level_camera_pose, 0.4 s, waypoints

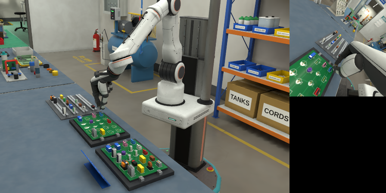R -199 531 1314, -2 100 4, -66 -4 75, 0, tips 21 50 176, 23 77 179, 9 64 89, -15 61 79, -31 59 72. Base. Camera 605, 1 35 94, 100 -3 0
R450633579498600504434496575000t500500500i500500500m500500500r500500500l500500500 B500500500

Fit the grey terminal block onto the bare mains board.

R462632558498600501402498519000t501518494i503481493m500499500l501500500
